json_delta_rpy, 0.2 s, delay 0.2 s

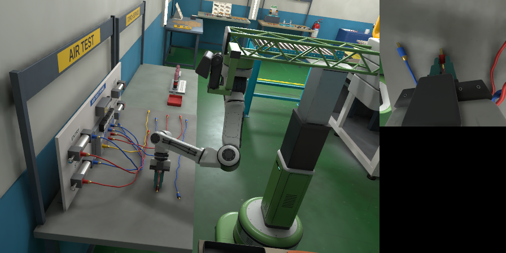R 628 259 19, -1 50 -87, 100 4 1, 14. Base. Camera 545 1331 953, -2 -87 -49, -99 -4 12

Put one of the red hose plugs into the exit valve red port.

{"arm": {"position": {"x": -1.0, "y": -1.4, "z": 12.2}, "rotation": {"roll": 0.0, "pitch": 0.0, "yaw": -1.0}, "grip": 0.00}}
